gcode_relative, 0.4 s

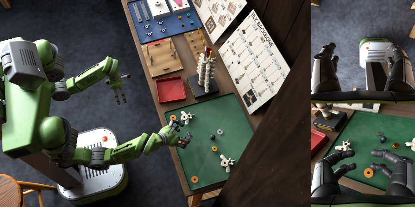R 595 -240 894, 76 25 -60, 32 -95 0, 33, tips 18 -25 130, 18 24 131, -18 25 130, -18 -24 131. L 342 184 715, 0 0 -100, 0 -100 0, 126, tips 18 74 147, 18 -74 147, -18 -74 147, -18 74 147. Base. Camera 401 -746 2196, 7 47 -88, 96 -28 -7

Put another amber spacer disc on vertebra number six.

T1 G91 G1 X-9.1 Y-15.1 Z-10.8 A-0.1 B0.3 C1.2 S32.9
